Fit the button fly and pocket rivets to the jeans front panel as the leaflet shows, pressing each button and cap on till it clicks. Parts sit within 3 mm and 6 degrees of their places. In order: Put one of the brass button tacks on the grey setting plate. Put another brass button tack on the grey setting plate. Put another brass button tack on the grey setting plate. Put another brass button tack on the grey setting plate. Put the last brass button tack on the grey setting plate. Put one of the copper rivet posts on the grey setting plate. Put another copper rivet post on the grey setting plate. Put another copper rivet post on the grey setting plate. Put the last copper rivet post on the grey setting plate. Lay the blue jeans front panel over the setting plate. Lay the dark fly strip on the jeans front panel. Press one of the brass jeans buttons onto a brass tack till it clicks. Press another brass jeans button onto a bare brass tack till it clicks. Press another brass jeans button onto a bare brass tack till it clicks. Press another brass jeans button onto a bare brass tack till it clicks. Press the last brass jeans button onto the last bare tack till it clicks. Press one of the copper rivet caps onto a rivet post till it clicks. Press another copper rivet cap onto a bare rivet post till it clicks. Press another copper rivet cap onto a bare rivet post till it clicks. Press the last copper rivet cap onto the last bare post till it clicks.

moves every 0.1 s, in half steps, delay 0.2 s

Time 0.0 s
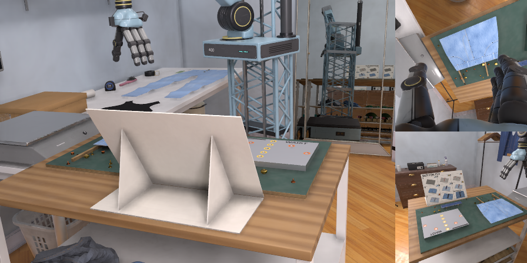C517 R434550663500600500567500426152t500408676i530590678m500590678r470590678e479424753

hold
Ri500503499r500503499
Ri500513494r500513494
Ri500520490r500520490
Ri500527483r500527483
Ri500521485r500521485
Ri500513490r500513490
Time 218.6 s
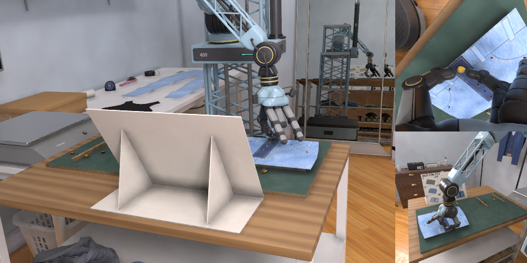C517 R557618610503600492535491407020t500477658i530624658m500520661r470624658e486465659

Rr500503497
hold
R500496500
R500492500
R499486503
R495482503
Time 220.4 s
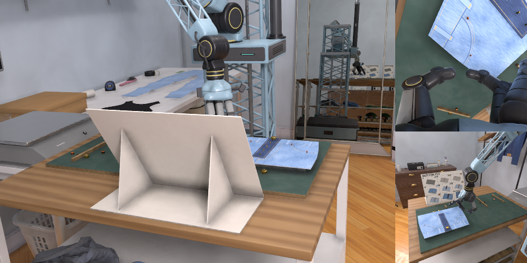C517 R504610611501600491508491401020t500477658i530624657m500520661r470622659e457456684

R370500502500520500500e448510547
R370500503501518502500e450512547
R368498502501518502500e452516546
R369500503500520500500e453518545
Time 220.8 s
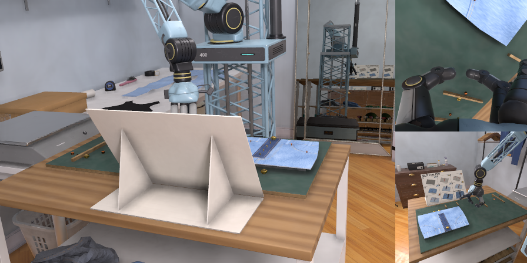C517 R477610611500600491493491401020t500477658i530624657m500520661r470622659e445459694

R370500502498520501500e457520543
R370500502498520501500e460522539
R370500502500520500500e462526536
R369500503500520500500e464530530
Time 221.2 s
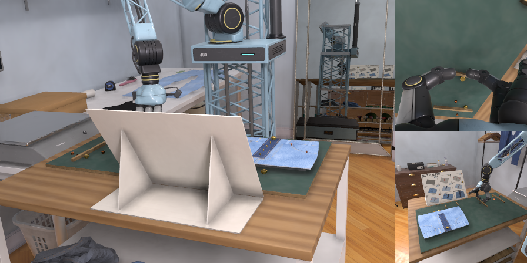C517 R450610612499600491480491402020t500477658i530625657m500520661r470622659e435463704

R369502503501520502500e465534528
R369506501499520503500e467536524
R371514500499520503500e468544517
R377522501499520503500
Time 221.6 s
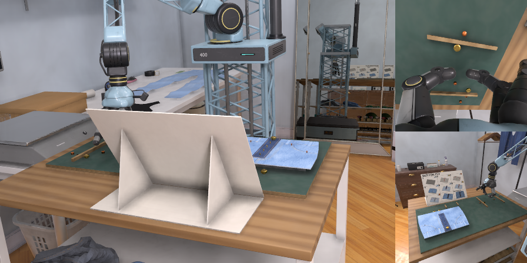C517 R423610612498600492466492406020t500477658i530625657m500520661r470622659e427471710

R400532503498516501500
R427538502498510501500
R458538502
R481530499499502503500
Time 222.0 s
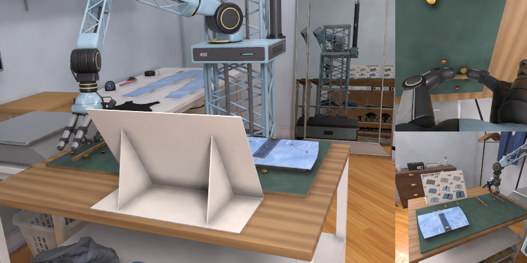C517 R399616612497600492454491411020t500477658i530625657m500520661r470622659e422481711

R495516498
hold
hold
hold
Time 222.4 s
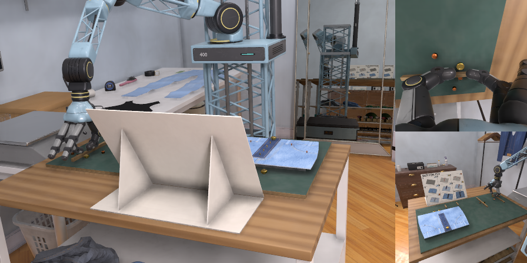C517 R395621612496600492453491412020t500477658i530625657m500520661r470622659e421484710

hold
R502500499
R504504498
R505508497502500499500
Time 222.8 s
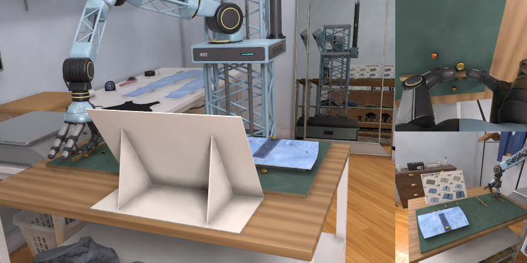C517 R395621612496600491453490412020t500477658i530625657m500520661r470622659e421484710

R505512497
R504512498e496514497
R502510499
R500510500
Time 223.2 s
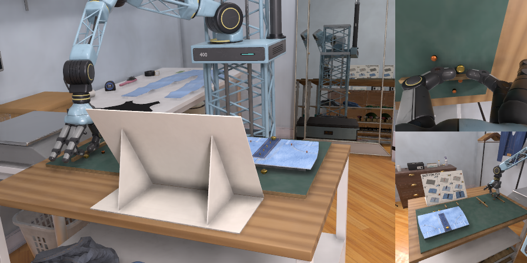C517 R396623612496600492453491412020t500477658i530625657m500520661r470622659e421486709

R500510500
R500510500
R500510500
R500510500
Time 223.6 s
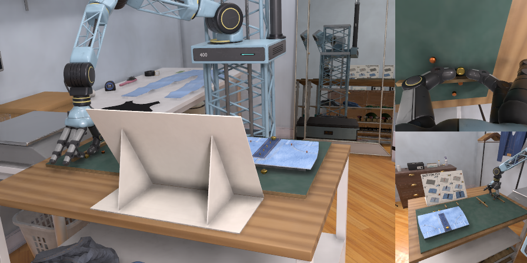C517 R396625612496600492453491412020t500477658i530625657m500520661r470622659e421488708

R500508500
R500500500
hold
hold
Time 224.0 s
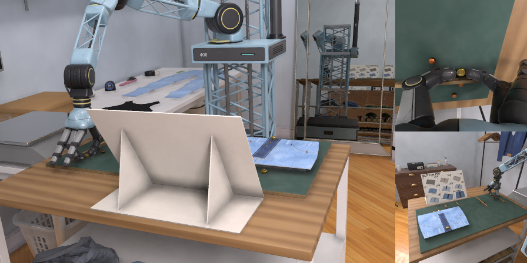C517 R396626612496600492453492412019t500477658i530625657m500520661r470622659e421488708

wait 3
R502496499
R502492499
hold
Rt500502500m500497500r500502498
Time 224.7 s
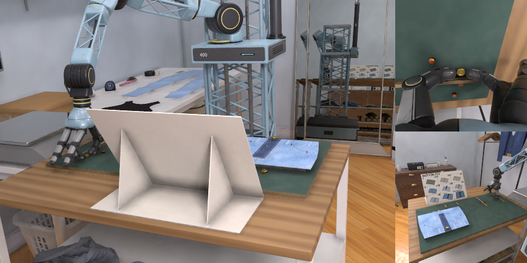C517 R396625612496600492453491412020t500477658i530625657m500520661r470622659e421487708

Rt500505500m500494500
hold
Rt500504500m500494500r500503497
Rt500500499m500498498
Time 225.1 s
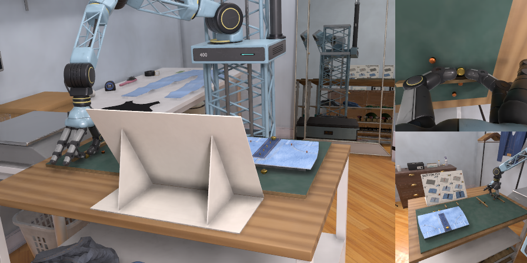C517 R396625612496600492453491412012t500480658i530625657m500516661r470621660e421487708

Rt500502498i500497503m500494496r500502498
R500500500i500494505r500499500
R500492500t500503498i500493506m500495498r500498501
R500484500t500504498i500492506m500494497r500498501
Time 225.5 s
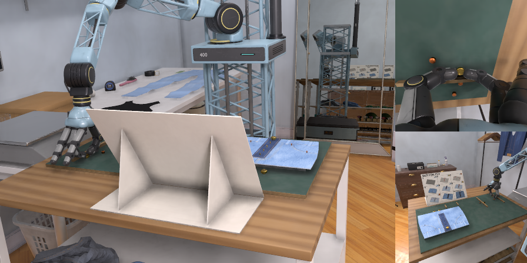C517 R396625612496600492453491412011t500480658i530622659m500515660r470619662e421487708

R501476502i500492506m500493497r500499500
R501474502t500505498i500492506m500492497r500501500
R500482500t500505497i500492505m500491496r500501499
Rt500506497i500492505r500500499
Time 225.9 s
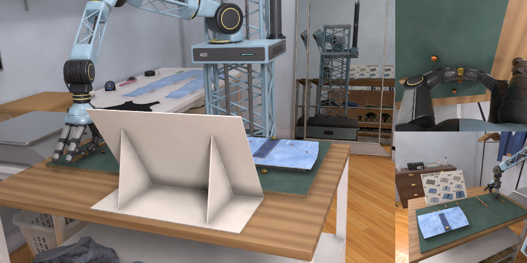C517 R396621612496600492453491412011t500480658i530612667m500515660r470611668e422484709

R498500501t500507497i500492505m500490495r500496503
Ri500492505r500492505
hold
Rt500507496i500496502r500496502
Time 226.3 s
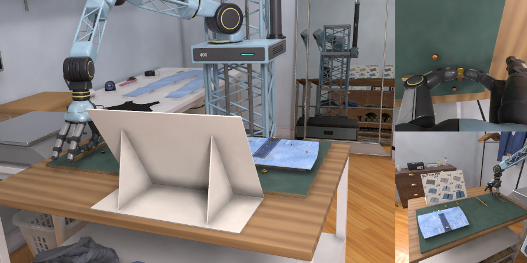C517 R396620612496600492453491412010t500481658i530603673m500515661r470609670e422484709

R508490498500498500500r500496502
R521470498i500498501r500495502
R549458495500496500500e516460501
R580460490500492500500i500498501r500495502e522454495
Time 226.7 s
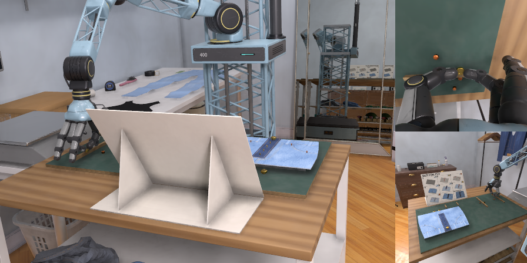C517 R398618611496600492454491412010t500481658i530598675m500515661r470601673e423481709

R608472486500488500500r500495502e530452484
R624480482500484500500e534456475
R631488483502484499500e537464467
R633496482502484499500e537472463
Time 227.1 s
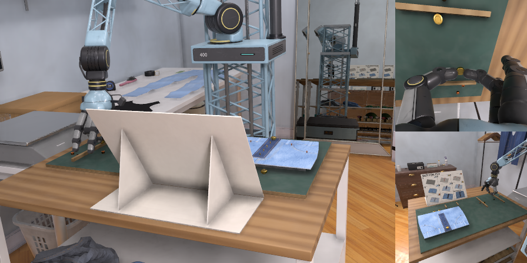C517 R418611609496600491461491408010t500481658i530597676m500515661r470595676e429471707

R633500482500486500500e539474459
R633500482500486500500e541476458
R631500483502486499500e544480454
R631500483501484497500e546484453
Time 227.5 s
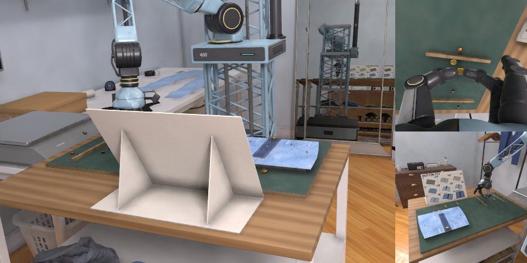C517 R445610606497600491471491405010t500481658i530597676m500515661r470595676e437465699

R631500483501484497500e547486453
R633498482500486500500e551488451
R633500482500486500500e552492448
R633500482499486498500e554494449
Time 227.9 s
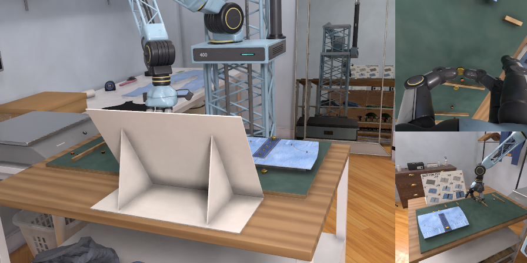C517 R473610602498600491481491402010t500481658i530597676m500515661r470595676e448462688

R632500485501486497500e556496448
R632500485502484499500e559500449
R631500483500484500500e561504448
R631500483500486500500e562506450
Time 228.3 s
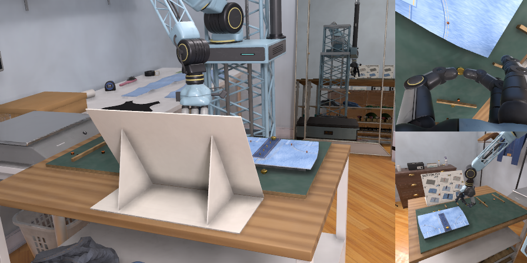C517 R500611599499600492492492401010t500481658i530597676m500515661r470595676e460461677

R631502483499486498500e563510449
R633506482499484498500e565514448
R622508483499484498500e563518451
R604512486500488500500e556520457
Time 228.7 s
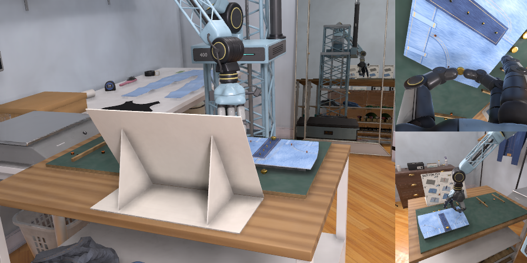C517 R528611595500600492503491400010t500481658i530597676m500515661r470595676e473463667

R575514492500492500500e543520466
R549516495e529516478
R526514498499498498500e516512487
R509510500e508506494
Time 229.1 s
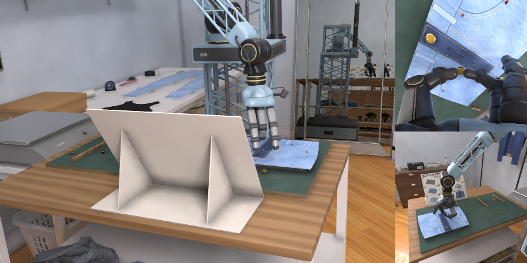C517 R545614593500600492509492401010t500481658i530597676m500515661r470595676e483466659

Re501502497
R500500500
hold
hold
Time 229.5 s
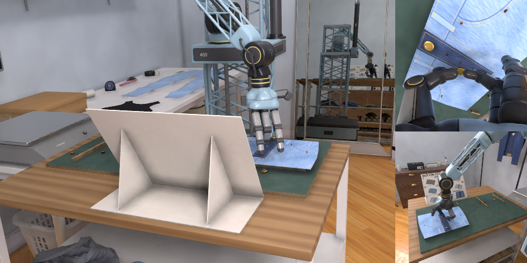C517 R546615593501600492509492401010t500481658i530597676m500515661r470595676e484467658

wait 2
R503500501
R507500501
R512502501
R512502501
R512502501
